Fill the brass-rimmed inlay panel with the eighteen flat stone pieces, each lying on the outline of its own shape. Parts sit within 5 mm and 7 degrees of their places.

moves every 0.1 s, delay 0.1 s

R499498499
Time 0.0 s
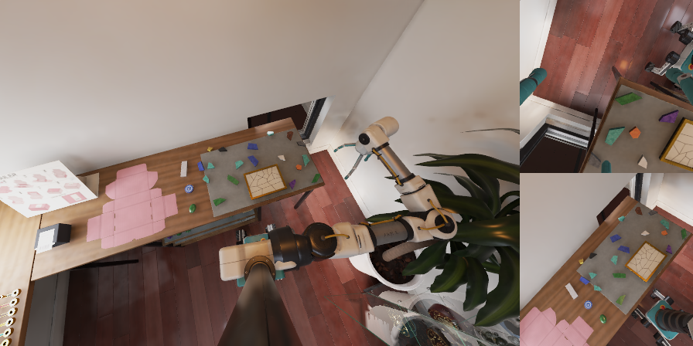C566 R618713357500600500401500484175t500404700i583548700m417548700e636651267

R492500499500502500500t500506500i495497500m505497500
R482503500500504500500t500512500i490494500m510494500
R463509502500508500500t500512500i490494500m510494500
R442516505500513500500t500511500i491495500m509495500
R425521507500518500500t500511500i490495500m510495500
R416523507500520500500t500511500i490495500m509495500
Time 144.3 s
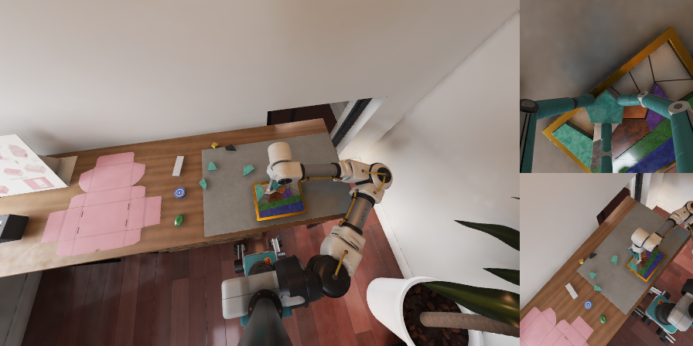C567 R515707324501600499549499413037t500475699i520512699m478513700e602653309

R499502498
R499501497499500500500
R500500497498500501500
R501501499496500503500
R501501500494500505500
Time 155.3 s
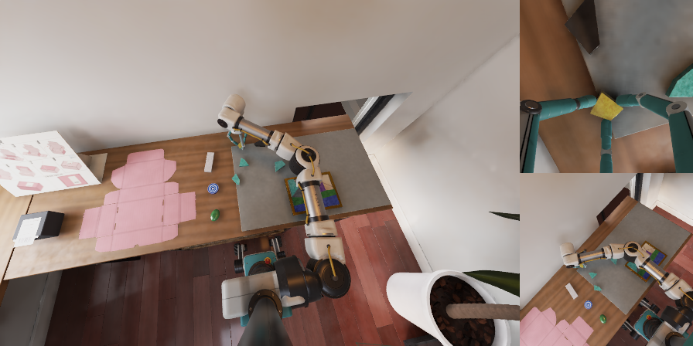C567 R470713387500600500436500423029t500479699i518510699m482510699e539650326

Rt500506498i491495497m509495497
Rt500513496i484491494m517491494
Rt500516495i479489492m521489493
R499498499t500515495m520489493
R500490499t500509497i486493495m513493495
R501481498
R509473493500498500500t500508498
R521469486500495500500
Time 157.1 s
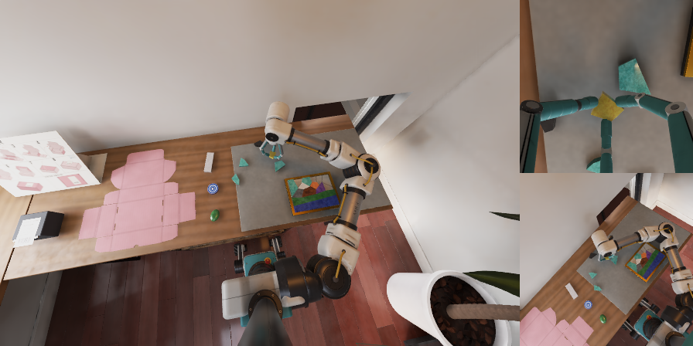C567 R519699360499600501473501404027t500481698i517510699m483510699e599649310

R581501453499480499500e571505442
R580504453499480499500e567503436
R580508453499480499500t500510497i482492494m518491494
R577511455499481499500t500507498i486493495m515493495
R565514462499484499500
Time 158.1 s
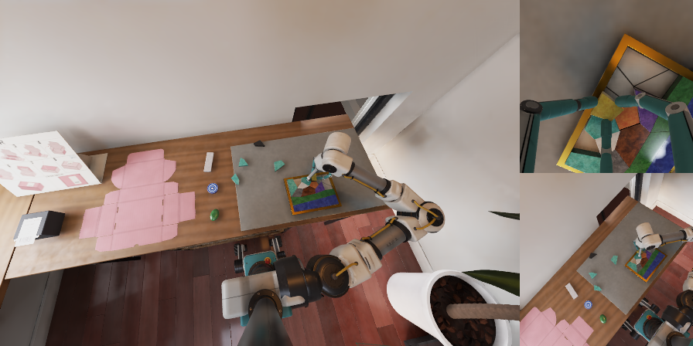C567 R565706334500600501513501401028t500480698i517511699m482510699e632652273

hold
hold
R499500499500499500500
R499502500
R499503500500498500500
R500503500
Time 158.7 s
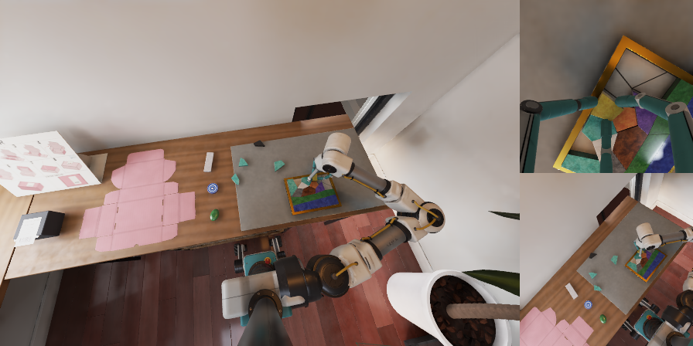C567 R566707334500600500514500401028t500480698i517511699m482510699e632653273

R501502498
R502501496500500500500
R502500496499500502500
R502499497497500504500
R502500499496500507500
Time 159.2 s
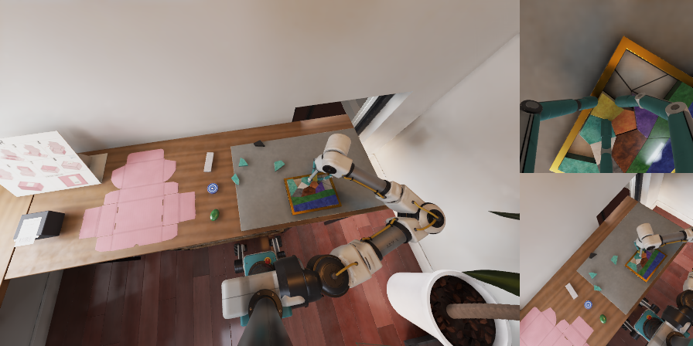C567 R566708333499600500515500401028t500480698i517511699m482510699e633653272

R502500500495500508500m516494495
R500500500496500507500
R498500500496500506500t500506499i489495497m512496497
R496500499t500502500i496498499m504498499
R497500499t500499500i501500500m499500500
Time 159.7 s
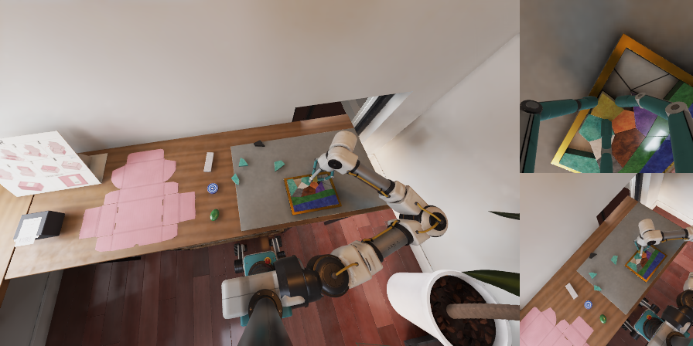C567 R566709333490599494515495401028t500480699i517511699m482511699e633653270

Rt500499500i501501500m499500500
Rt500498500i501501500m498501500
Ri501501500
hold
Rt500499500i502501500
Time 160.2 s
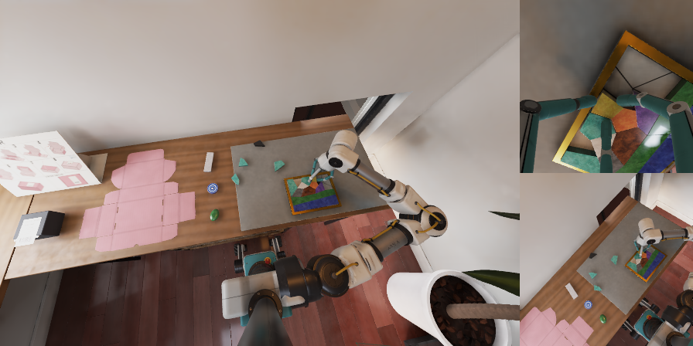C567 R566709333489599493515495401034t500477699i520512699m480512699e633653270

Rt500498500m499501500
hold
R499497499t500498500i501500500m499501500
R499489499
R499481499
R499481499
R499486499
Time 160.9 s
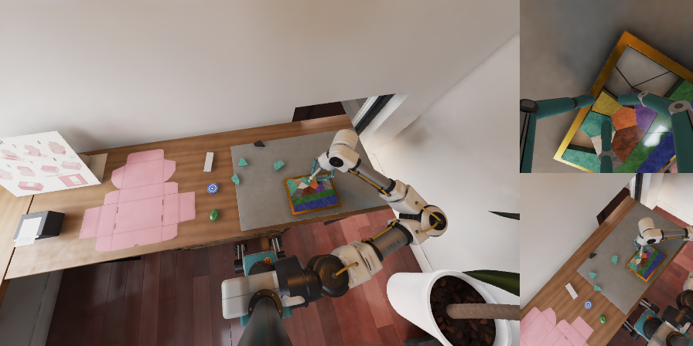C567 R566706333489599493515495401038t500475699i522513699m478513699e633652271

hold
hold
hold
hold
R493494495499500499500t500494500i506503500m494503500
R486491491497500498500
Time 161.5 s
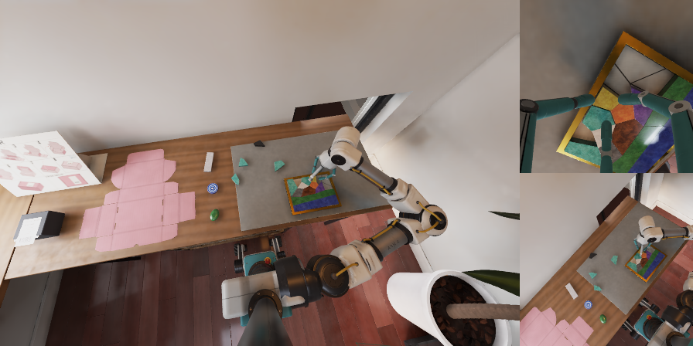C567 R566704333489599493515495401038t500475699i522513699m478513699e633652271

R473491483495500495500
R462494477492499493500
R453496472491499491500e478496539
R451498471490499491500e473494542
R458500474492499492500
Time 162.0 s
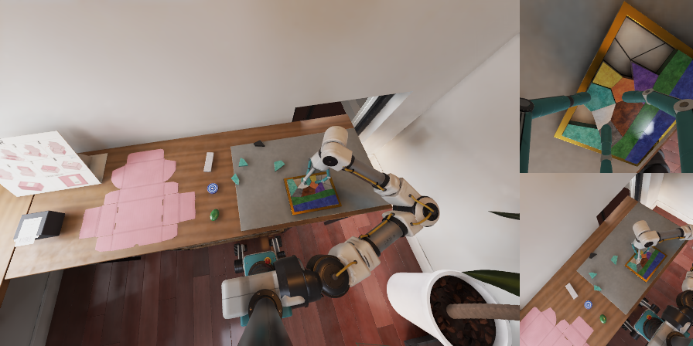C567 R554701325497599485515486402050t500469699i528516700m473516699e626651283

R468503480493500494500
R481512486
R490518492
R496519496
R498514498
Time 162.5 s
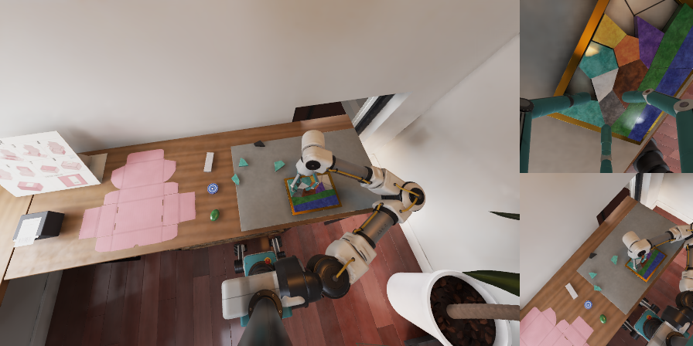C567 R545705319503597477514477404050t500469699i528516700m473516699e621651290

R497508498
R496504497
R495501497
R495499497
hold
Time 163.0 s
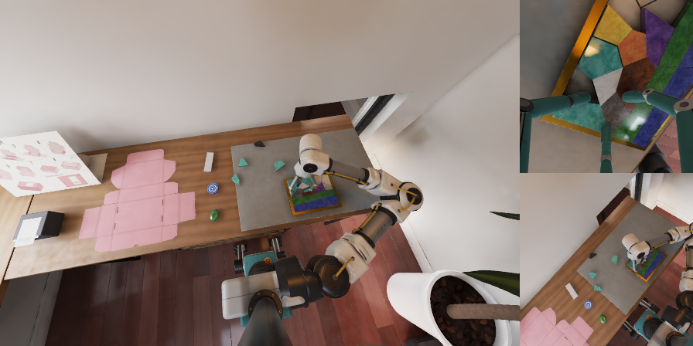C567 R544708318503597477514477404050t500469699i528516700m473516699e621652291

R497499499t500499501
R503499505
R508499511
R513499516
R515499516
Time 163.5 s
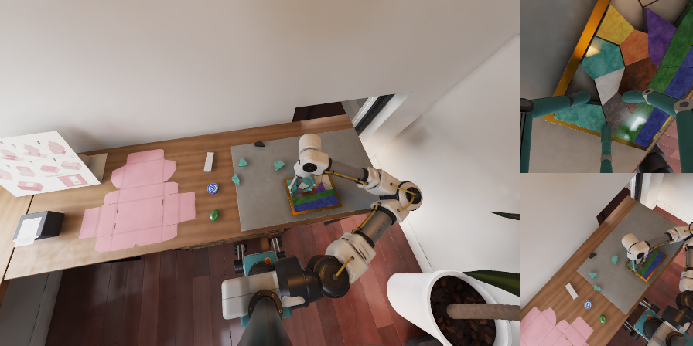C567 R545708320503597477514477404051t500468700i528516700m473516699e621652290

R514498512
R511498505
R507498501
hold
R500498499
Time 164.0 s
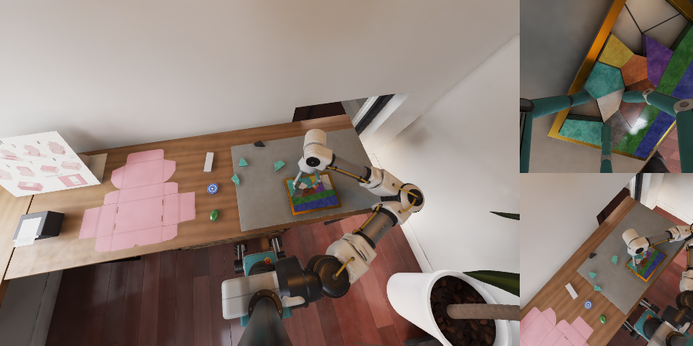C567 R550708324503597477514477404051t500468700i528516700m473516699e622653289

R498496499
R497489499
R495482500501499500500
R493483500507499501500
R490487500513500502500
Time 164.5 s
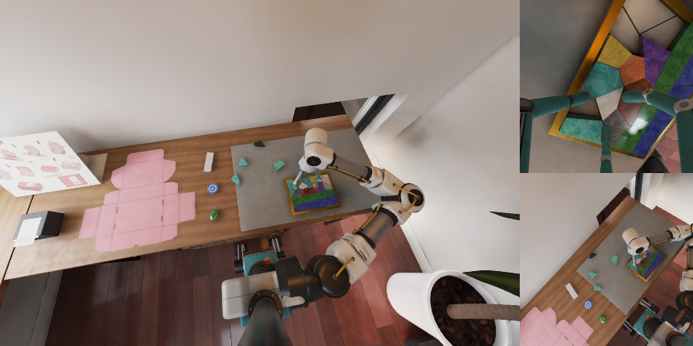C567 R549705324503597478514478404051t500468700i528516700m473516699e622651289

R488493499518500502500e511496486
R488495498519500503500
R490497499514500502500
hold
R496498499504500501500
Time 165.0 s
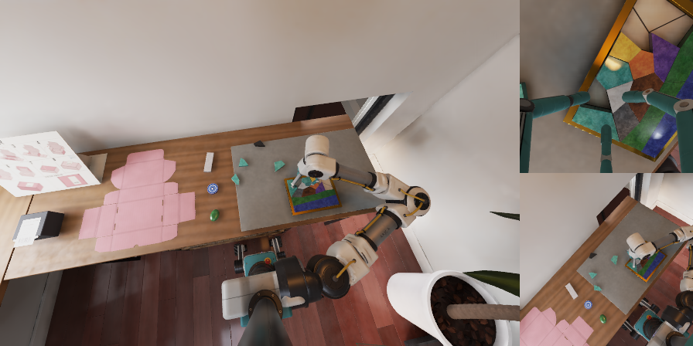C567 R546703325500600498515498401051t500468700i528516700m473516699e625650286

hold
hold
hold
R490492504500504500500t500504500i497499500m502499500
R479487510500508500500t500504499i496498499m503498499
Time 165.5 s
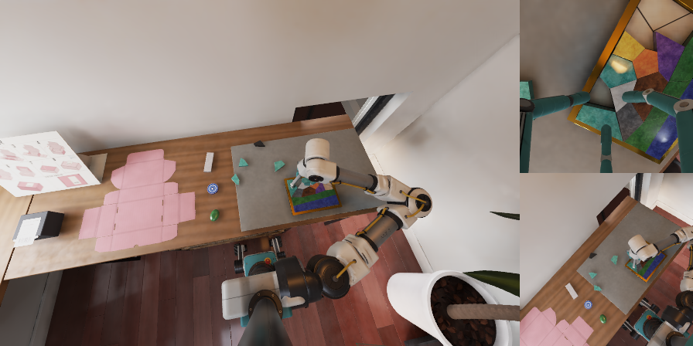C567 R545703326500600500515500401051t500468700i528516700m473516699e625650286

R458486521500514500500t500509498i489494498m511494498
R441490530500520500500t500502500i499499500m501500500
R428495536500524500500t500498501i502501501e442494557
R422498538500527500500t500496501e434493556
R420499539500528500500m498501501e431493551
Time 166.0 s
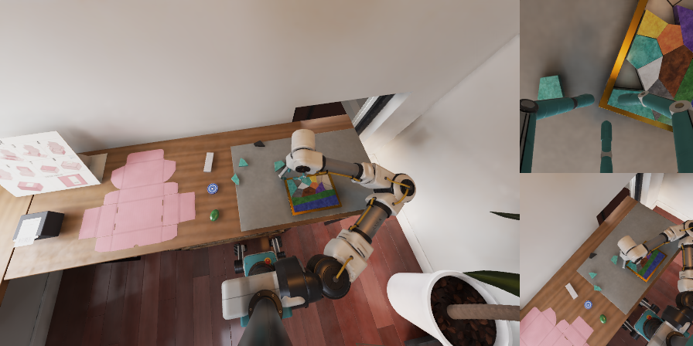C567 R527699335500600500493500400043t500472700i524514699m476514699e607647304

R420499539500528500500
R420499540501528500500
R420498540501528500500
R420499539501528500500
R420499539501528500500e420494523
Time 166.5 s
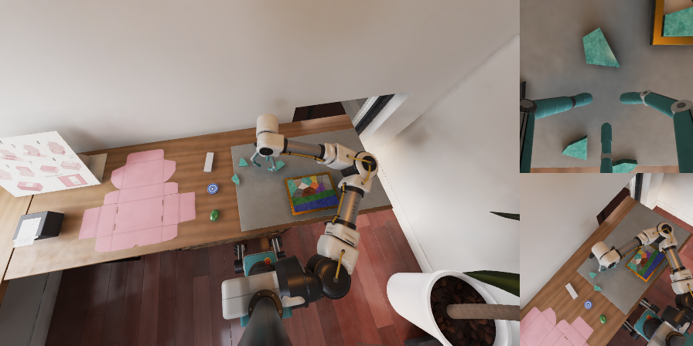C567 R498699351500600499457499410045t500471700i524514700m475515700e578645321

R421503539501528500500e419494517
R423506538501527500500
R435511532501523501500
R450514524502517501500
R470512514502511501500
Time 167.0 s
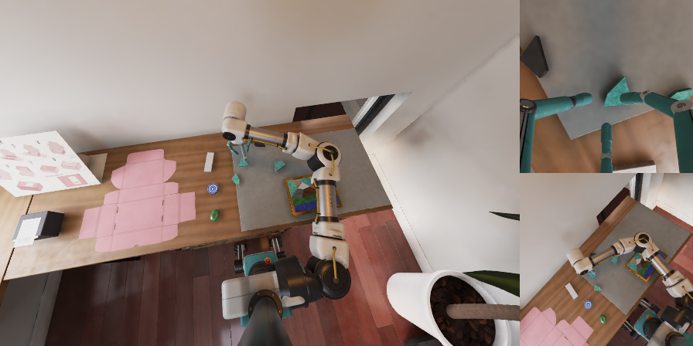C567 R470702366501600499429499430045t500471700i524514700m475515700e549644326

R485507507
hold
hold
hold
hold
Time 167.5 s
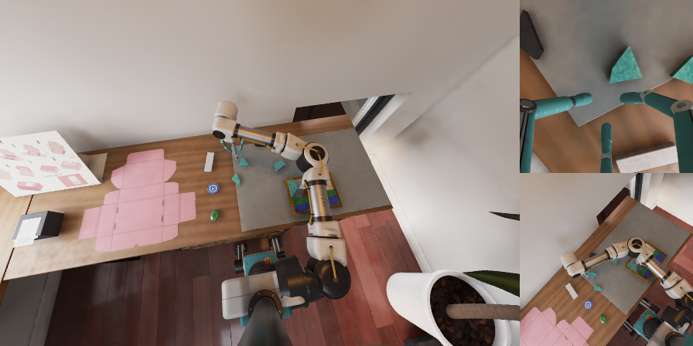C567 R465704369500600500424500435045t500471700i524514700m475515700e545645326

B499500500
B492495501
B481487502
B471479503
B469478503
B477483502
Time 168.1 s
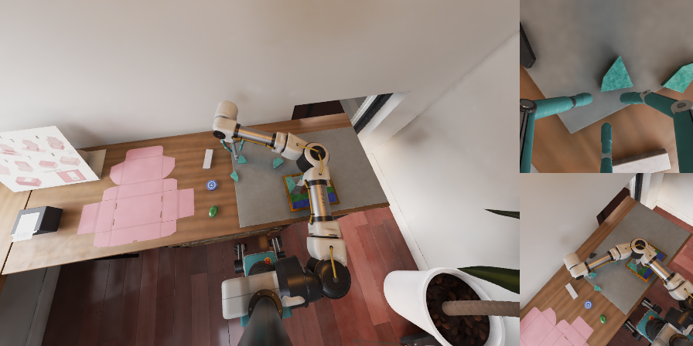C567 R466704369500600500424500435045t500471700i524514700m475515700e549645325

hold
hold
hold
hold
hold
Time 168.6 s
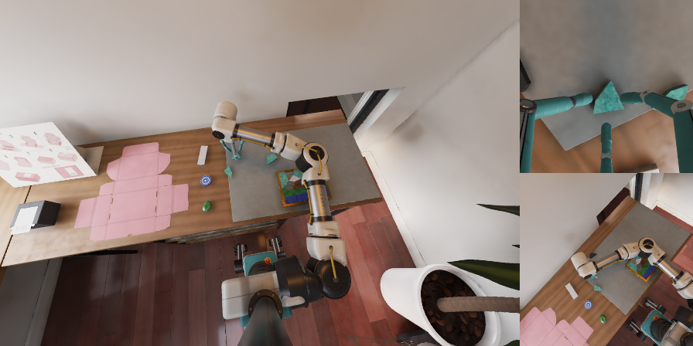C567 R463705369500600500424500435045t500471700i524514700m475515700e544645326

hold
R504508499 B500500500
R504516499500501500500
R503520498
R501519499t500502500i498499500m502499500
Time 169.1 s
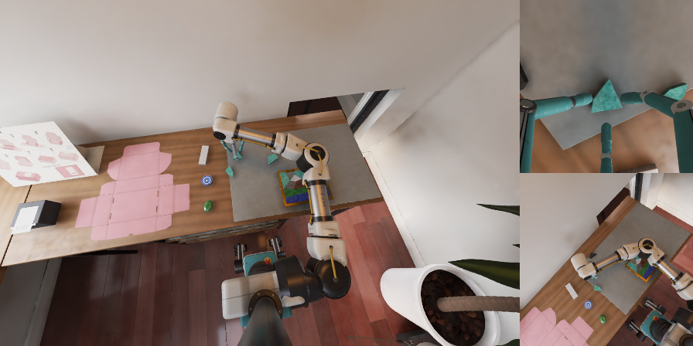C567 R465707369500600500424500435045t500471700i524514700m475515700e546647326

R501516499t500505499i494497499m506497499
R500513499t500502500i498499500m502499500
R499508499t500505500i496498500m504497500
Ri497498500m503498500
Rt500505500i496498500m504497500
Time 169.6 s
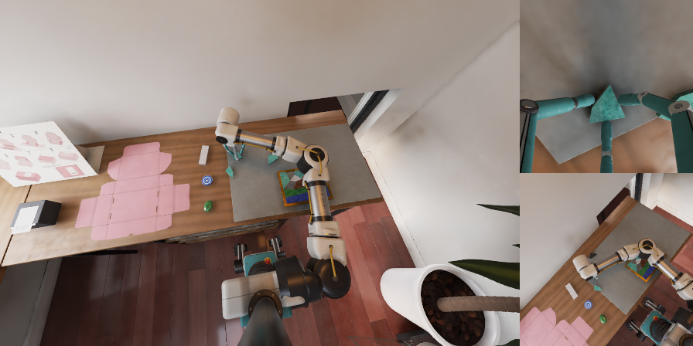C567 R465713369500600500423500436035t500477699i520512699m479512700e547650326

Rt500501500i498499500m502499500
Rt500507498i491495497m509495497
Rt500513496i483490494m517490494
Rt500517494i479488492m521488492
R499498498
R499491498
R501482498500501500500m520487492
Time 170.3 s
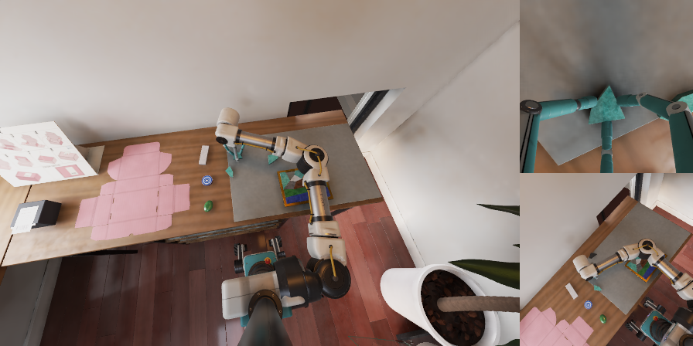C567 R465713369500600500423500436030t500480698i518511699m481512699e547650326

R509473495500505500500
R521469491500511500500
R541470483500520500500e546486496
R559474475500529500500e563488493
R572481470500535500500e576492488
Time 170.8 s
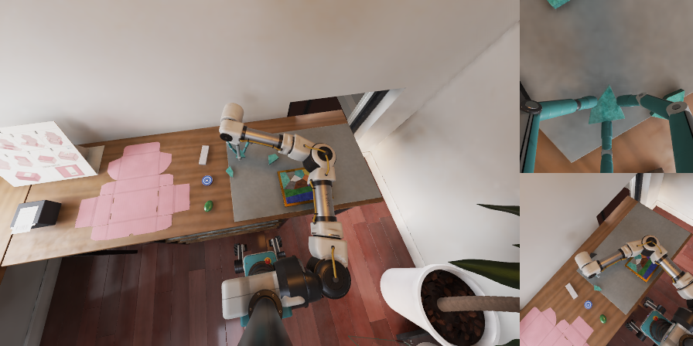C567 R475703365500600501413500450030t500480698i518511699m481512699e558645325

R578487467499538500500e581497482
R580494466499540500500e581500477
R580497466499540500500e580502471
R580500466499540500500e578503466
R580501466499540499500e575505461
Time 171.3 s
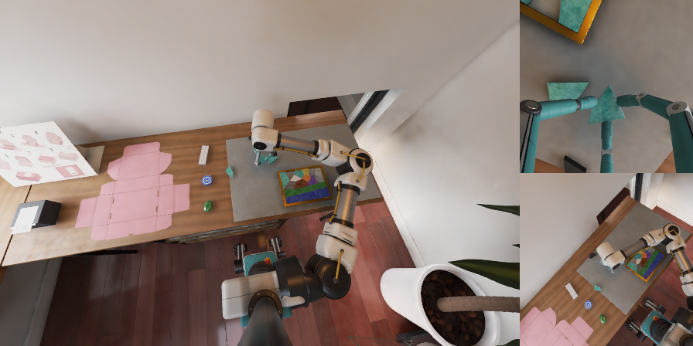C567 R505700353499600501400499499030t500480698i518511699m481512699e589644316

R580505466499540499500e573505455
R577509467499539499500
R565513471499533500500
R549515477499525500500
R529512486499516500500t500514496i480487492
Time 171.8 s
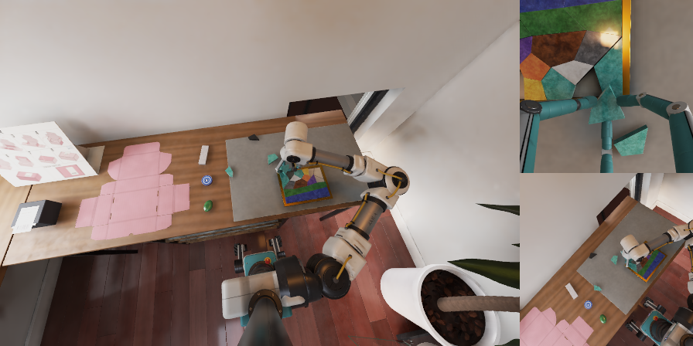C567 R532704342499600501411499545030t500480698i518511699m481512699e613647300

hold
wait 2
R500499498
hold
R500499499500500499500
R499500499
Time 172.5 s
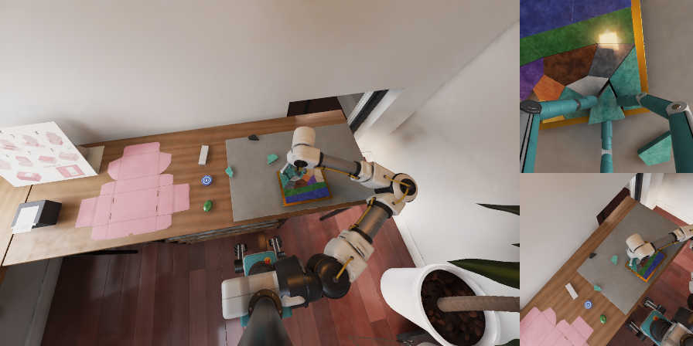C567 R536706340499600500414499552030t500479699i518511699m481511699e616648297

R498501499500501499500
R498503499
R498503498
R499502496
R500500494501500500500
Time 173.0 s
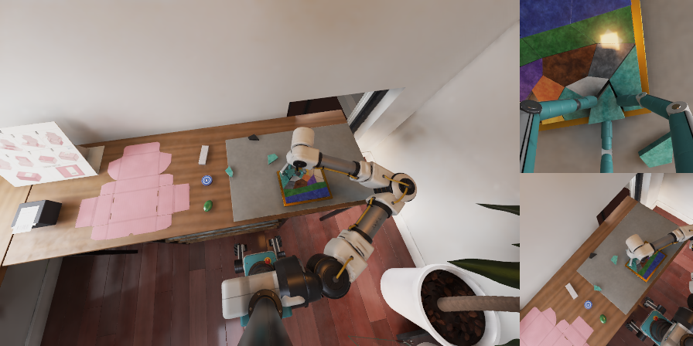C567 R536707340500600500415500552030t500479699i518511699m481511699e615649297

R500499494
hold
hold
hold
hold
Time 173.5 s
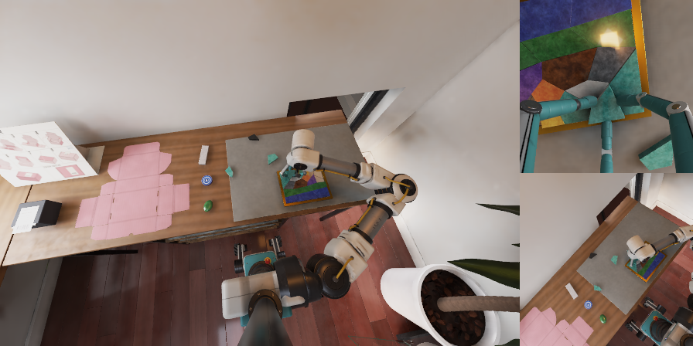C567 R536708339500600501415500552032t500479699i519511699m480512699e616649296

R499499499t500511497i484491495m515490495
Rt500504499i495497498m505496498
Rt500499500i501500500m499500500
Rt500499500i501501500m499501500
R500499499t500498500i501501500m499501500
Rt500498500i502501500m498501500
Rt500498500
R499499499t500498500i502501500
Rt500498500i502501500m499500500
hold
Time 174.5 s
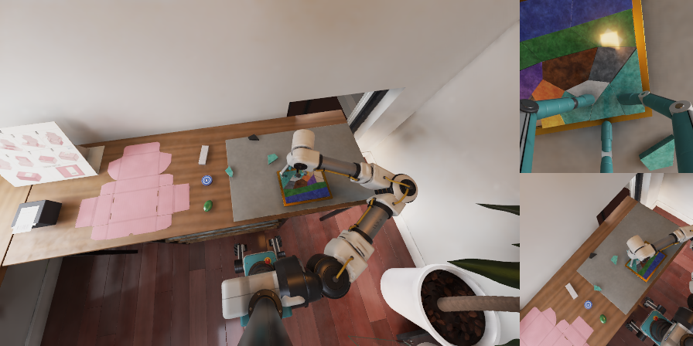C567 R536708339500600501415500552040t500474699i523513699m477513699e616649296

R499498499
R499489499
R499481499
R499480499
hold
R499493498
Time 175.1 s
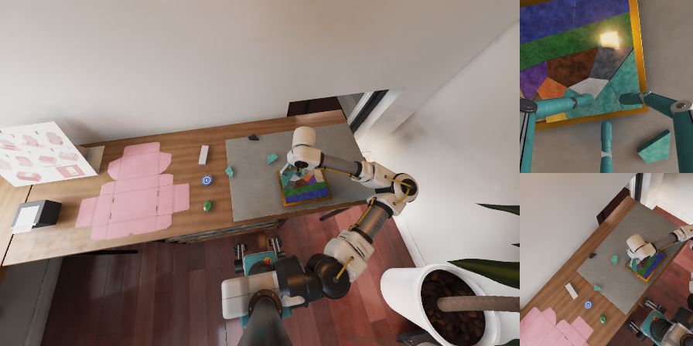C567 R536703339500600501415500552041t500474699i523514699m477513699e616647297

Rt500499500
hold
hold
R493494507500505500500t500499500i501500500m499501500
R485490518500510500500
R470489536500520500500e469493528
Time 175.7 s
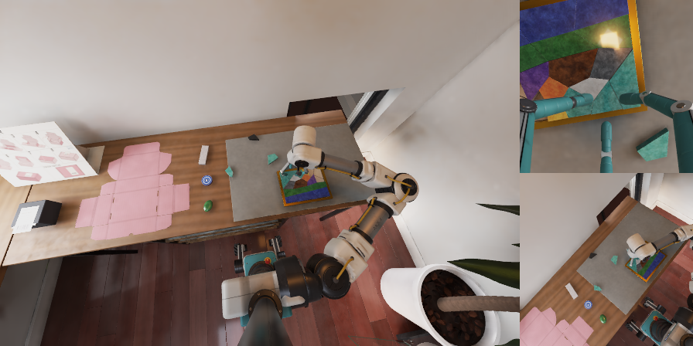C567 R535702340500600501416500554042t500472699i524514699m477514699e614646298

R458492551500528500500e454491538
R449496561500534500500e444492542
R446498566500537500500e435494543
R445499567501538500500e432495539
R445499568501538500500e427496536
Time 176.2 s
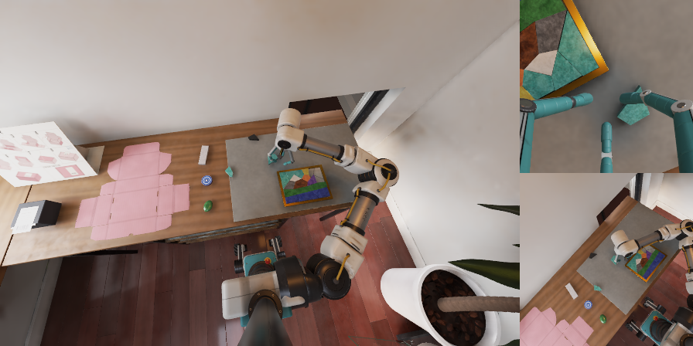C567 R519700360500600499442501582043t500472699i524514699m476514699e593643314

R444501568501538500500e422497532
R444504568501539500500e416498528
R444508568502539500500e410501523
R447513566502538500500e404504517
R455517555502531500500e413508510
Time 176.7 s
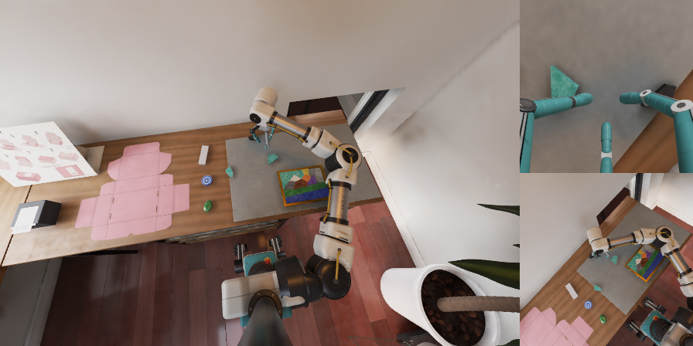C567 R499702387500600498490502599043t500472699i524514699m476514699e560642325

R466519542502524500500e426509505
R480515525502515500500
R490508512
hold
hold
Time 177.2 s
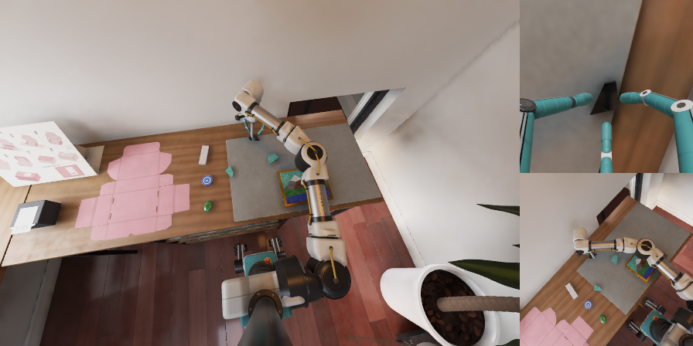C567 R489707400500600499516501599043t500472699i524514699m476514699e543644326

hold
hold
R498506498
R498513498500499500500t500502500i498499500m502499500
R498517498i496498499m504497499
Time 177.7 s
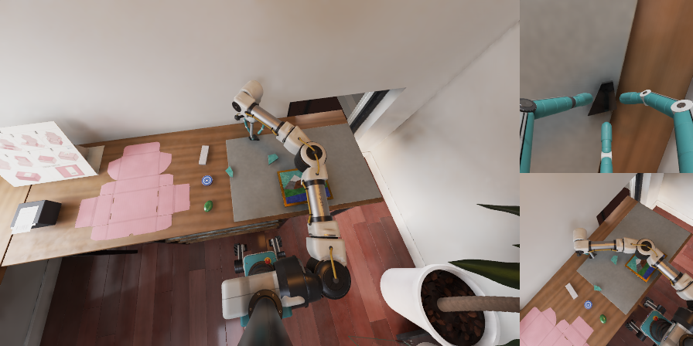C567 R489708401500600500517500599043t500472699i524514699m476514699e543645326

R498516498t500507498i490494497m510494497
Rt500503500i497499500m503498500
R499504498t500503501i498499501m502499501
Rt500501500i499499500m502499500
Rt500507498i490494497m512493496
